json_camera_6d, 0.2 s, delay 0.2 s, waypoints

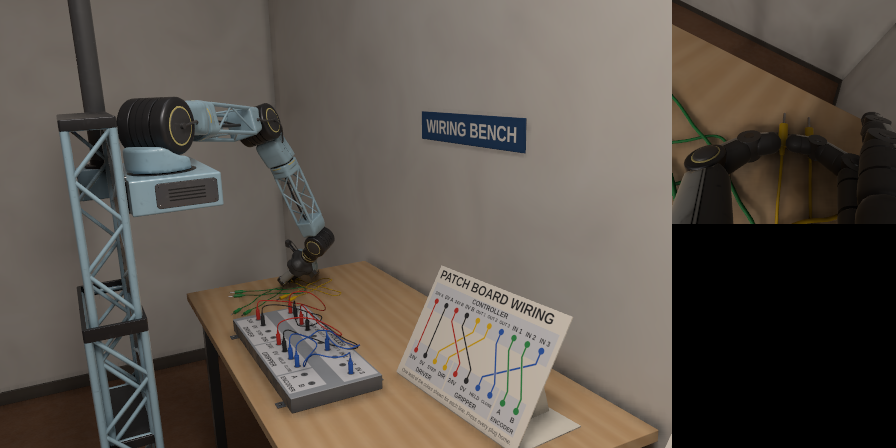R -175 212 2299, -43 55 72, 67 -35 66, 5, tips 0 -16 158, 30 107 171, 0 12 159, -30 115 165. Base. Camera 765, -5 -97 -24
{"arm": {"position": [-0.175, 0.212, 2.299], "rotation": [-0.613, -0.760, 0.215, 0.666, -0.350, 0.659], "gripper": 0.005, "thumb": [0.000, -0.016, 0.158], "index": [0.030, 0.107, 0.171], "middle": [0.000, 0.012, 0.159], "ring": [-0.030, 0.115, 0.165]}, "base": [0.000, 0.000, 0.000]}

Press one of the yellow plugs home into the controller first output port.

{"arm": {"position": [-0.177, 0.176, 2.289], "rotation": [-0.605, -0.764, 0.227, 0.672, -0.337, 0.659], "gripper": 0.000, "thumb": [0.000, -0.011, 0.155], "index": [0.030, 0.102, 0.173], "middle": [0.000, 0.004, 0.155], "ring": [-0.030, 0.102, 0.173]}, "base": [0.000, 0.000, 0.000]}
